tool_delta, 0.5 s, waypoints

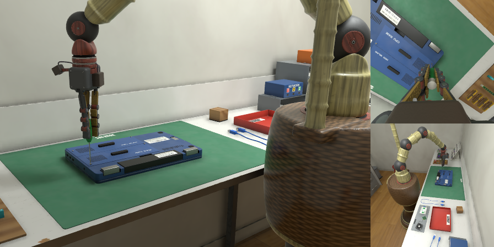R -261 314 1029, 1 100 0, -21 0 -98, 13. Base. Camera 448, 1 27 96, 100 -2 0

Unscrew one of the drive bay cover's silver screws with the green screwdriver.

R498496484500499518487 B500500500
